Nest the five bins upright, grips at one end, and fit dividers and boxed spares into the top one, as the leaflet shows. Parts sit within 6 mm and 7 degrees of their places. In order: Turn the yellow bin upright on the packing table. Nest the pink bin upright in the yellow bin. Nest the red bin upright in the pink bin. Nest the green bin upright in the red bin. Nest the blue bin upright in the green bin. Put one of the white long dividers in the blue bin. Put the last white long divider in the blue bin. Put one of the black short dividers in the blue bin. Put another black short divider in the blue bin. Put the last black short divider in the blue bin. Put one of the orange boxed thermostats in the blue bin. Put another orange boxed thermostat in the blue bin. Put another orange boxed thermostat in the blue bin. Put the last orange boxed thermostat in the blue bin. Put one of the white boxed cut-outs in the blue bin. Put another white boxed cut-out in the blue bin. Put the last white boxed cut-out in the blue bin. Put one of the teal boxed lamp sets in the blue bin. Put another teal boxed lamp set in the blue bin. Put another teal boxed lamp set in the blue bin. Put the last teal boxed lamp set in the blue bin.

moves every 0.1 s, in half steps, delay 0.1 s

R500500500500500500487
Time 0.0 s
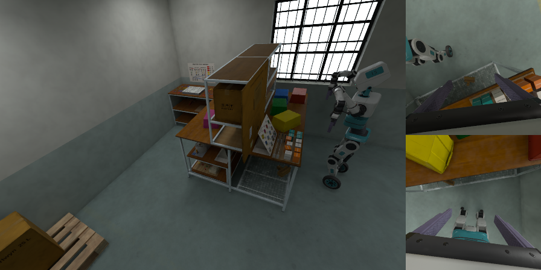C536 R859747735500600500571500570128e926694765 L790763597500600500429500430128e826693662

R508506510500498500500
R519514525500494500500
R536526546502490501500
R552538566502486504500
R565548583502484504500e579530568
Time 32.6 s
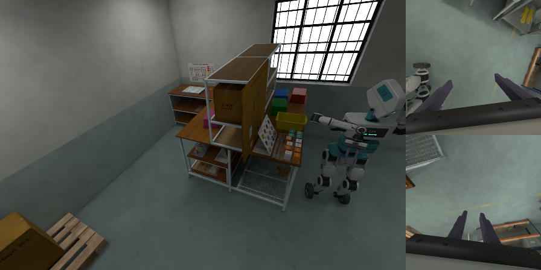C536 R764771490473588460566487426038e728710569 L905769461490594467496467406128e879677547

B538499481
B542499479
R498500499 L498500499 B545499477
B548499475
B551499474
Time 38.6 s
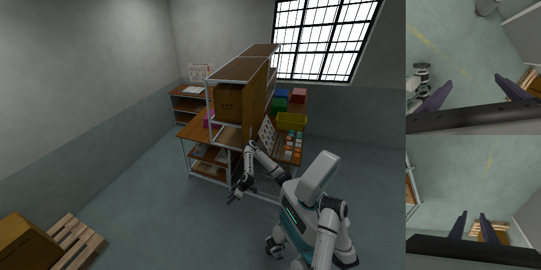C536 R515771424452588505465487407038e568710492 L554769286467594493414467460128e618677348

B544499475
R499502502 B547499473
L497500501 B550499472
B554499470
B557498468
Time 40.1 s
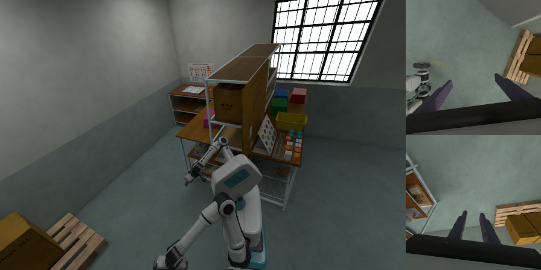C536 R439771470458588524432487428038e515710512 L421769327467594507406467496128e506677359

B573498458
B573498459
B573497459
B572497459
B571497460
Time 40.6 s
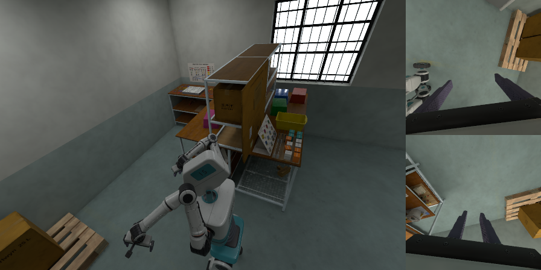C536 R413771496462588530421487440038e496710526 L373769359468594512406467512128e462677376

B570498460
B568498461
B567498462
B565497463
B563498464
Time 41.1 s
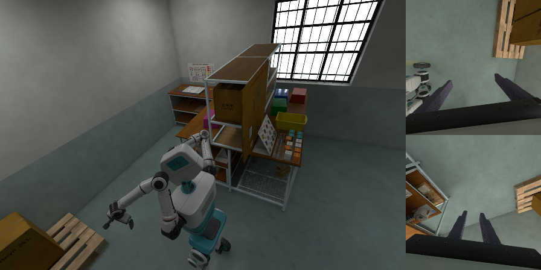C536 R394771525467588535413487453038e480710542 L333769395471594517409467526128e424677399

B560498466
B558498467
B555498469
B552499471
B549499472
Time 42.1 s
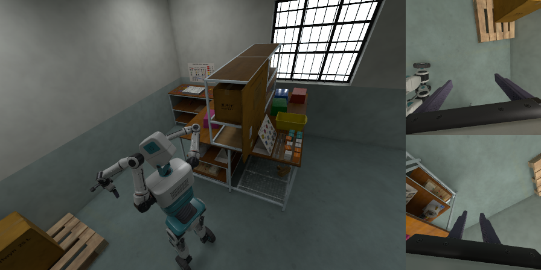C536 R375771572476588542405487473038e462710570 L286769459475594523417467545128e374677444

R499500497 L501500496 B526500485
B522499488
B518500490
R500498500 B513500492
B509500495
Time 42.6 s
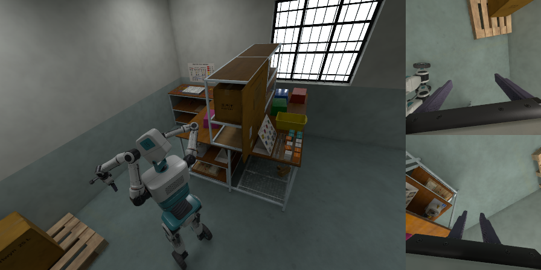C536 R371772583478588543403487478038e458710577 L277769474476594524420467550128e364677456

hold
B502500499
B504500499
B508500498
B512500497
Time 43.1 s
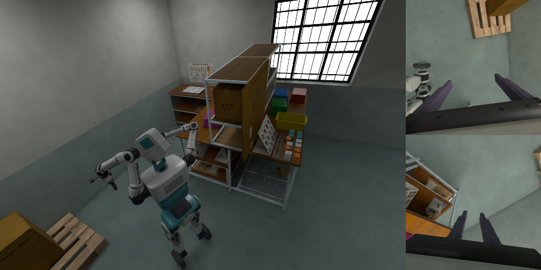C536 R371771585478588543403487479038e457710578 L276769477476594525420467550128e362677458

R499502502 B517500496
B521500496
L499500502 B524500495
B528500494
B532500493
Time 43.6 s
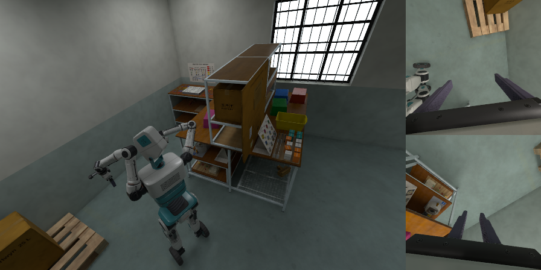C536 R365771593479588544403487481038e452710585 L268769487477594525421467551128e355677466

B535500492
B538499491
B541499491
B545500490
B548500489
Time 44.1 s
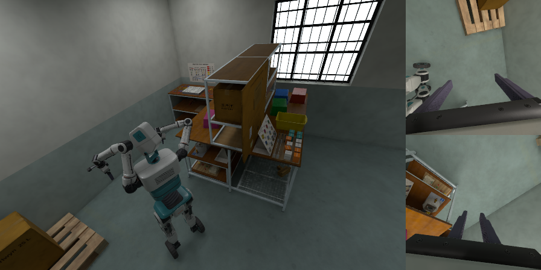C536 R355771610481588544402487484038e442710598 L255769507478594526423467554128e341677483

B551499489
B554499489
B557500488
B559500486
B561499486
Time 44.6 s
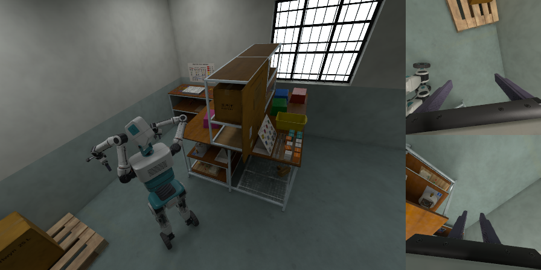C536 R341771635483588545402487488038e428710618 L237769536479594527425467558128e322677508

B564499486
B566499486
B567499485
B568499485
B570499484
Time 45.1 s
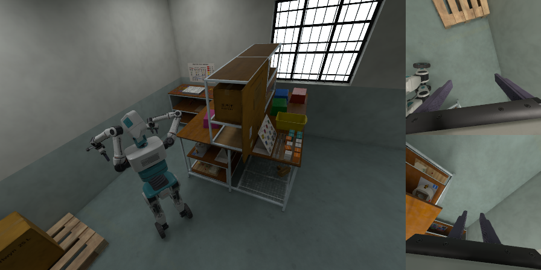C536 R327771666485588546401487494038e412710644 L217769573480594528429467562128e301677539

B571499484
B572499484
B573499484
B573499484
B573499484
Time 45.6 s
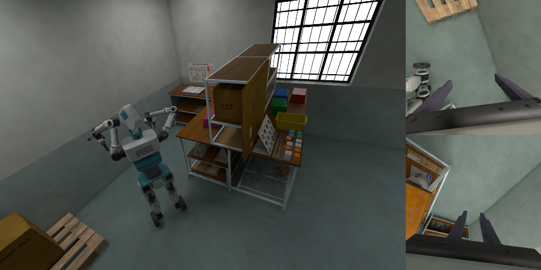C536 R312771700488588547401487500038e397710673 L197769615482594529433467566128e279677575

B573499484
B573499484
B573499484
B573499484
B572499484
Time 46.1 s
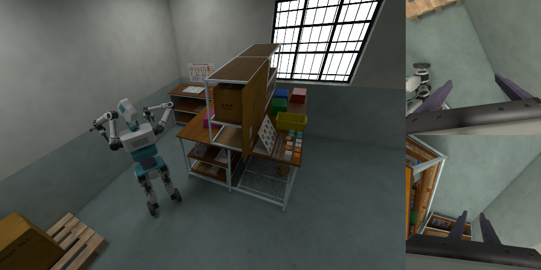C536 R300771736491588547401487506038e382710704 L179769659484594530437467570128e258677614

B570499484
B569499484
B567499485
B566499486
B564499486
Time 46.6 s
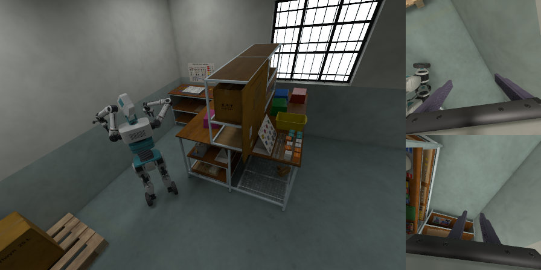C536 R291772771494588548402487512038e371710734 L165769701486594531441467574128e242677652

B562499486
B559499487
B557499487
B555499488
B552500489
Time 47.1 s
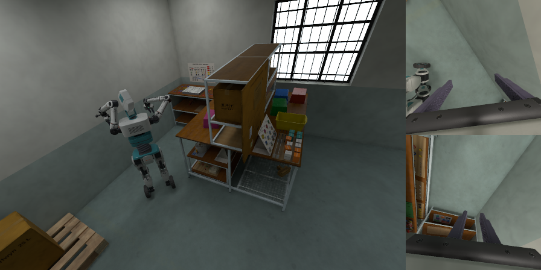C536 R285771802497588548402487518038e362710761 L156769738488594531445467577128e229677686

B549500489
B545499489
B542499491
B539500492
B536500492
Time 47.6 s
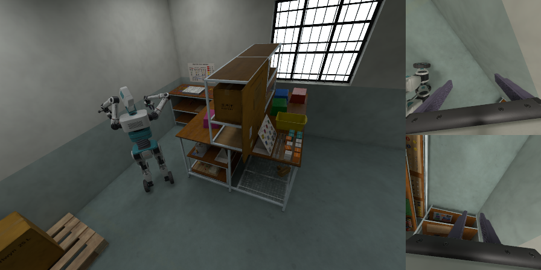C536 R281772826499588548403487521038e357710782 L150769767489594532448467579128e220677713

B532500492
B529500494
B525500495
B521500495
B517500496
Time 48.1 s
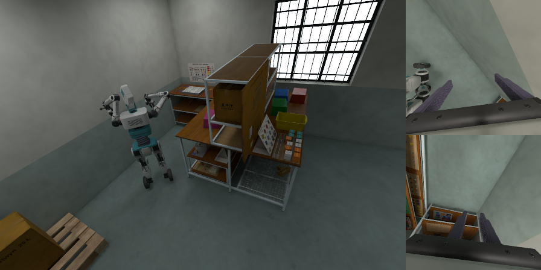C536 R279772841500588548404487524038e353710797 L146769786490594532450467580128e215677731

B513500497
B509500498
B505500499
hold
hold
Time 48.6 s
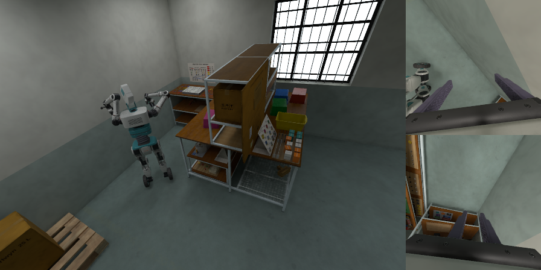C536 R278772846500588548404487525038e352710802 L145769792490594532451467581128e213677737

hold
B503500497
B507500490
B513500482
B519500474
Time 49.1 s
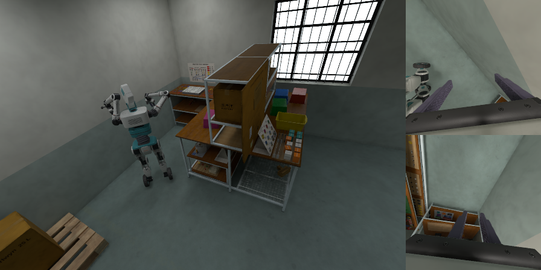C536 R280771847501588548405487527038e353710802 L146769796491594533453467582128e213677739

B524499467
R502502501 L501502503 B529499460
B534498453
L501500503 B538498446
L502500504 B542498440
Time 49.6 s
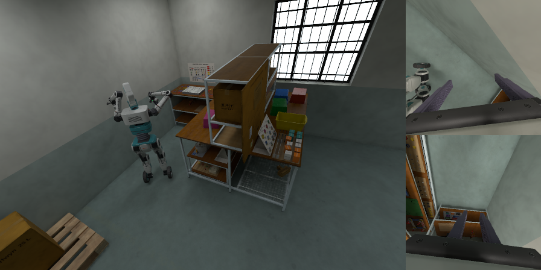C536 R296771857509587548410487541038e360710801 L155769827496594534466467588128e213677759

R502500501 B545498436
B548497432
B551496427
B554496424
B555496422
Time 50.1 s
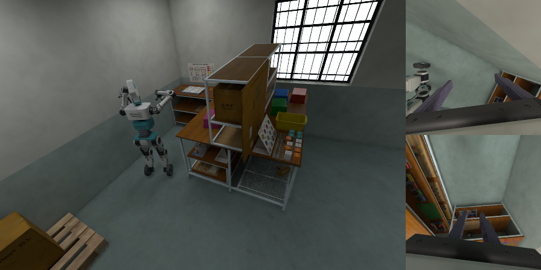C536 R327771868521588544424487563038e374710798 L183769877505594534490467594128e220677795

B556496421
R501500498 B557496420
B557496420
B556495420
B554496422
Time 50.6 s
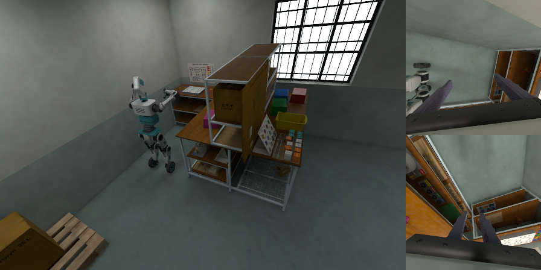C536 R365771871533588535447487584038e388710789 L231769923515594530520467592128e241677833

B552496425
B550497429
B548497433
B545497437
B541498442
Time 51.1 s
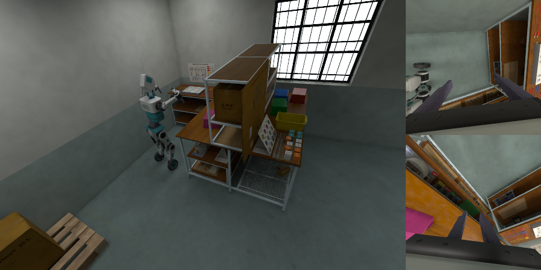C536 R399771863542588525472487595038e398710778 L285769950522594525545467583128e270677862

B536498448
B532499455
B527499462
R499500502 L497500501 B522499469
B517500476
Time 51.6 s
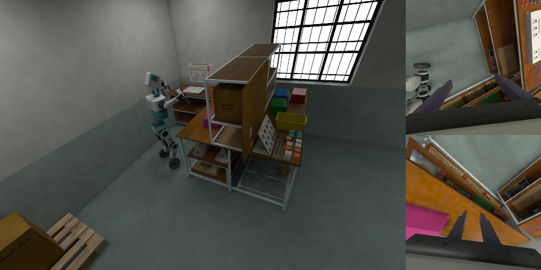C536 R419772853545588517490487599038e402710769 L322769960527594521559467574128e293677876

B511500484
R499498502 L497498501 B505500492
hold
hold
hold
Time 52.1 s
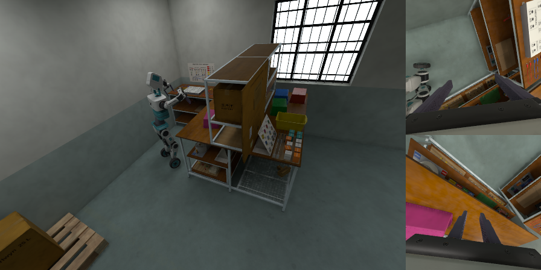C536 R423771850546588515494487599038e403710766 L330769960528594520562467571128e300677879

L500502500
hold
hold
R502500501500502500540
R504502508502508504540
R508506517504516508540
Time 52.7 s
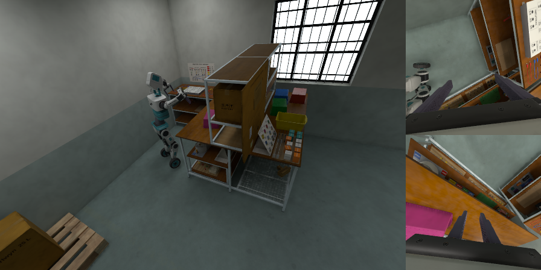C536 R423771851546588514495487599038e403710767 L330769960528594520562467571128e299677879

R513508531505528513540
R520510542508540520540
R526514554510552524540
R529516563512562525539e510498584
R531516569511568527500e505502595
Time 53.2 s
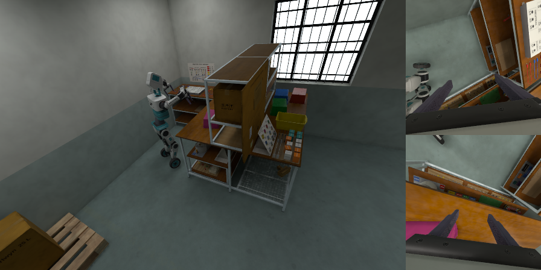C536 R427774860535593507529482594095e406709780 L330769960528594520562467571128e299677879

R533516573508570527500e502512600
R532516570505570525500e498522603
R531516565503566521500e492528601
R526512554503556517500
R521508543501544513500
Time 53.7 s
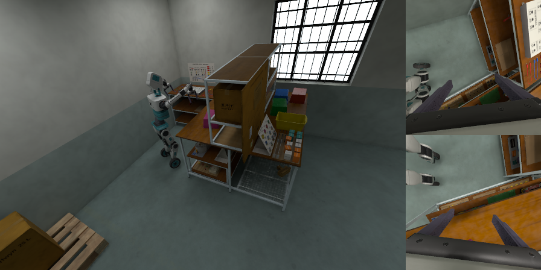C536 R436778879511599496584493554115e406714810 L330769961528594520562467571128e299677879

R515506532500530510500
R510504521501520506500
R506502509
hold
hold
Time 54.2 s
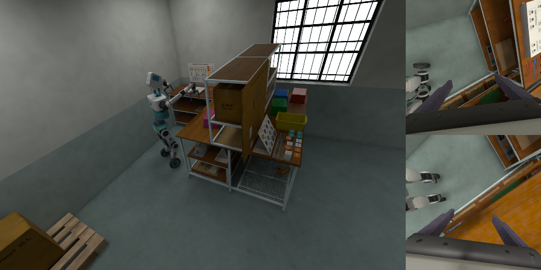C536 R439780887501600495596501529115e403720824 L330769961528594520562467571128e299677879

hold
hold
B507500502
B517500504
B520500505
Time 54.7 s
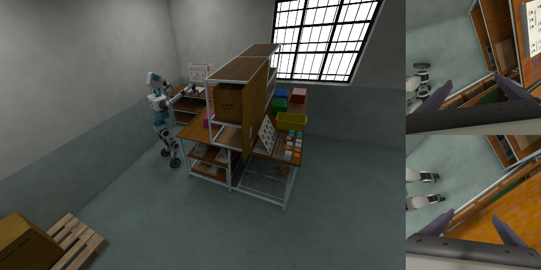C536 R440780888502600496595499530115e404720825 L331769961528594520561467572128e300677879

B512500503
B508500494
B514500481
B527499467
R509508501499502502500 B540498455
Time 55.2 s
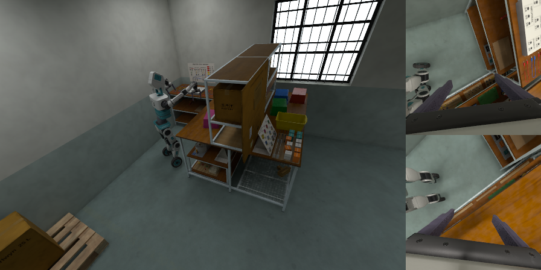C536 R449779889502600496596499527115e411720828 L341769965529594519563466570128e308677884

R507506500 L511504502 B549498444
B555497436
B559496431
R501500498 B561496429
B561496430
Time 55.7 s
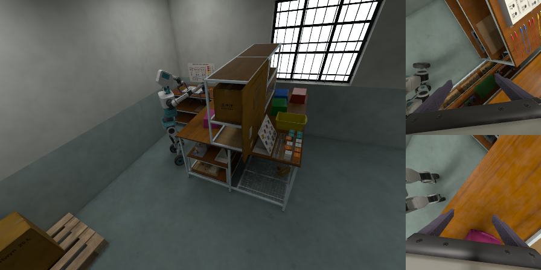C536 R484780867500600495600500503115e431720817 L398769966532594512578467553128e342677895

B557497434
B551497441
B542498450
B532498462
R497498501 B521499475
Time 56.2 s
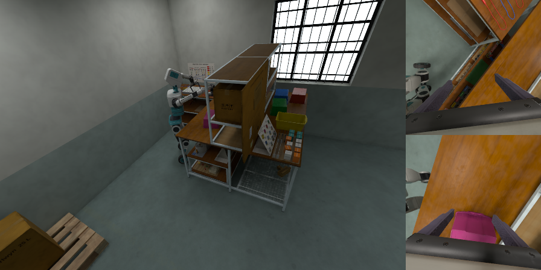C536 R512780838499600495598500480115e449720800 L451769954533594504588467533128e382677897

R498498503 L494498501 B510500488
L493498503
hold
hold
hold
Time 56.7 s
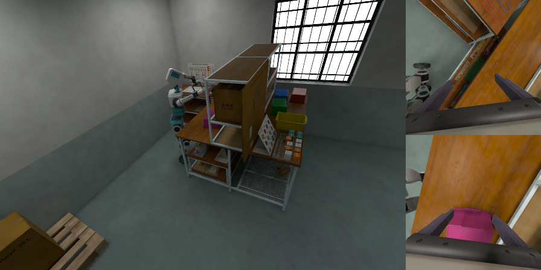C536 R514780833499600495597500477115e452720797 L457769952534594503589467531128e389677897

hold
hold
hold
R500514493
R497532486500502500500
R497552486
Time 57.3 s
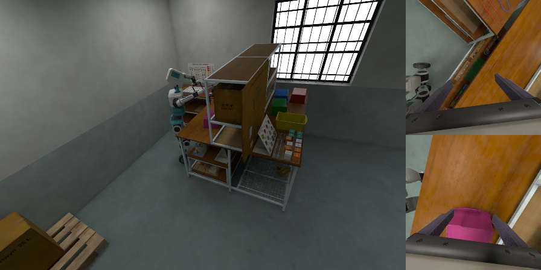C536 R514781833499600495597500477115e452721796 L457769952534594503589467531128e389677897

R498568489
R500578490
R498580492e505526482
R497578491e505522486
R497570491
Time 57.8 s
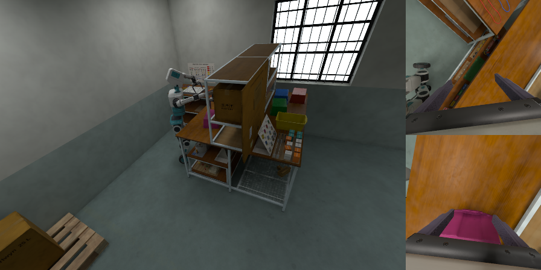C536 R514800830499600495597500476115e454727790 L457769952534594503589467531128e389677897

R499554494
R499538497
R499518497
hold
hold
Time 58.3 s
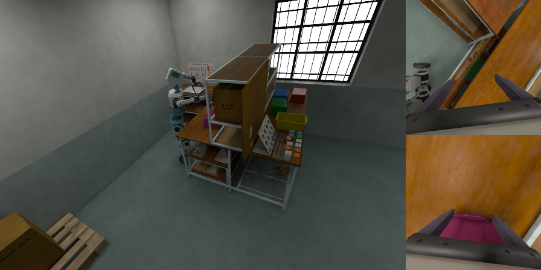C536 R513813828499600495597500476115e455733788 L457769952534594503589467531128e389677897

hold
R499518494
R497536491
R497542491
R498540492
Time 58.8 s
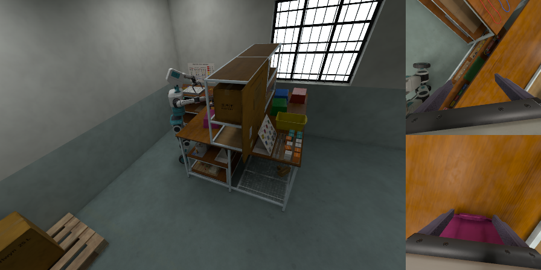C536 R513818827499600495597500476115e455735786 L457769952534594503589467531128e389677897

R499536494
R500530500
hold
R500504500
R500500500500498500492
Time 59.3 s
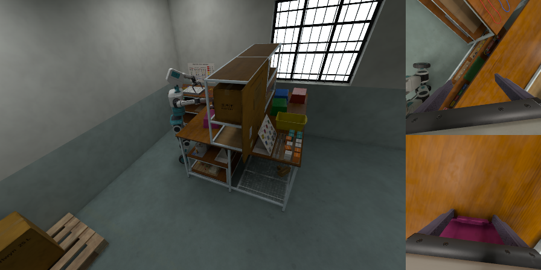C536 R513826826499600495597500476115e455739786 L457769952534594503589467531128e389677897

hold
R500500500500500500500
hold
hold
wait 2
R500500500500500500492
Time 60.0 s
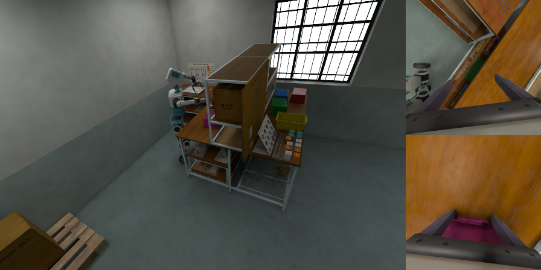C536 R513826826499600495597500476107e455739786 L457769952534594503589467531128e389677897

hold
R500500500500500500492
hold
R500500500500500500492
hold
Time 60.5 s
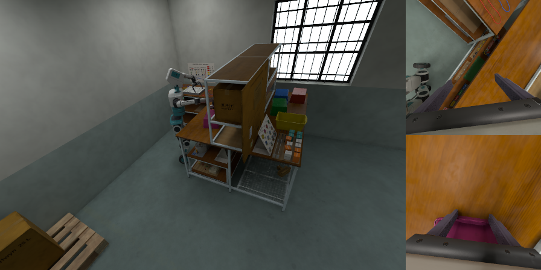C536 R513826826499600495597500476092e455739786 L457769952534594503589467531128e389677897

hold
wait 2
R497480505e499482504
R495456511
R491428520
R488410528
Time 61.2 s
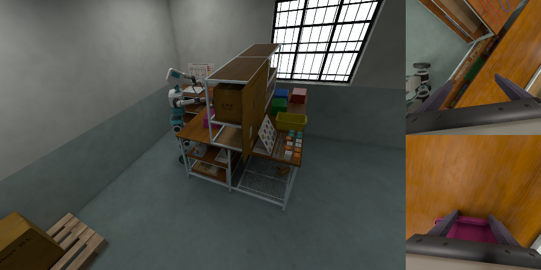C536 R512821827499600496597500476092e455736786 L457769952534594503589467531128e389677897

R486402539e492450523
R480404544497500501500e490448529
R476408549497500501500e490456532
R474410553e490460537
R472412556500500500500e489460538
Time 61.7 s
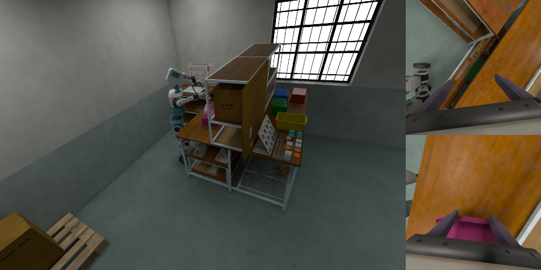C536 R508796838499600496597500476092e452723790 L457769952534594503589467531128e389677897

R470414555e486460539
R466412550500500500500e484462535
R462410542503500499500e480458525
R461408522e474454509
R461408497503500499500
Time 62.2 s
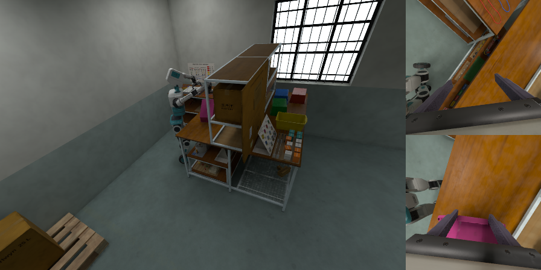C536 R499771852499600498597500476092e448712799 L457769952534594503589467531128e389677897

R462416467503500499500
R465428438503500499500
R471444418503500499500e469474421
R475456408503500499500e466482414
R477466402503500499500e466492414
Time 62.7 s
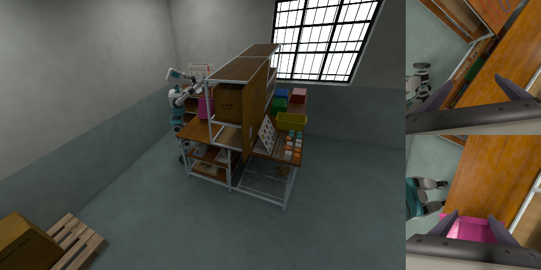C536 R489750841501600501597500476092e440702786 L457769952534594503589467531128e389677897

R475476401503500499500e463500415
R476484399503500499500e464508418
R479492403e464514425
R482500413500500500500e467516434
R483506421502500501500e470520441
